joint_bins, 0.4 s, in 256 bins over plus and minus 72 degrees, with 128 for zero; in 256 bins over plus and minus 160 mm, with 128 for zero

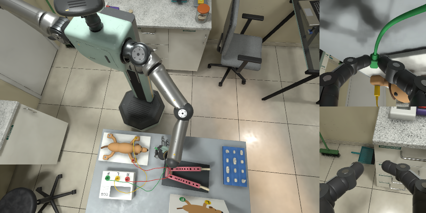R joints 3 111 -104 134 -56 -43 2, -227 -553 255, -75 -39 -53, -47 88 1, 23, tips 0 -21 145, 23 103 129, 0 19 147, -23 102 129. L joints 58 60 -89 59 -67 31 -107, 437 438 50, -13 -52 -85, 97 -23 -1, 7, tips 0 15 144, 23 -90 140, 0 -9 146, -23 -89 140. Torso joints 882. Base. Camera 504 536 1263, -29 -16 -94, -37 93 -4

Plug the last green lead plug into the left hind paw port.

128 128 128 128 128 128 128 46 128 128 128 128 128 128 128 128 128 128 128 128 131 131 128 130 124 128 127 0 128 132 130 128 132 130 128 122 131 128 131 130 128 128 128 128
